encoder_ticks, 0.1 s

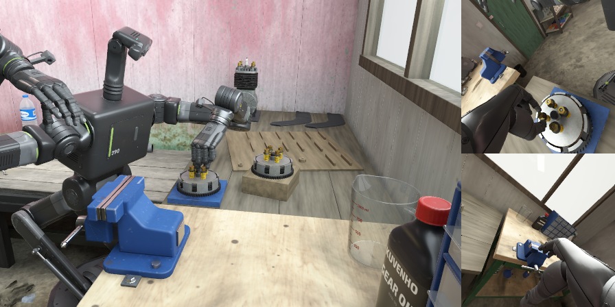R joints 164 90 -75 126 -80 103 -144, 330 -378 302, 34 0 -94, 94 1 34, 96, tips 15 -12 123, 21 106 124, 4 106 125, -13 107 122, -28 104 102. L joints 100 25 -62 99 103 -82 -21, 460 -13 103, 0 1 -100, 12 99 1, 8, tips 15 -30 124, 16 -63 125, 6 -44 74, -10 -40 66, -22 -39 59. Torso joints 126. Base. Camera 1056 -906 541, -46 82 -34, 87 50 2
3909,3076,1190,3481,1134,3218,414,96,15,-12,123,21,106,124,4,106,125,-13,107,122,-28,104,102,3181,2329,1340,3178,3220,1115,1807,8,15,-30,124,16,-63,125,6,-44,74,-10,-40,66,-22,-39,59,126,0,0,2048

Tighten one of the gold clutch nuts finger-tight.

3907,3079,1188,3483,1133,3215,412,96,15,-12,123,21,106,124,4,106,125,-13,107,122,-28,104,102,3221,2380,1286,3310,3048,1190,2206,8,14,-31,124,15,-64,125,6,-44,73,-10,-40,65,-21,-39,59,127,0,0,2048
